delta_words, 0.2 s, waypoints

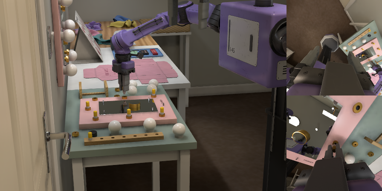R -95 584 1911, 0 100 -1, -71 0 71, 13. L 122 208 1299, 0 100 0, -73 0 68, 94. Base. Camera 662, -1 31 95, 100 2 0

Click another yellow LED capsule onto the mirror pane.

R down 5 away 6 tipaway 0 close 13 L near 1 B500500500
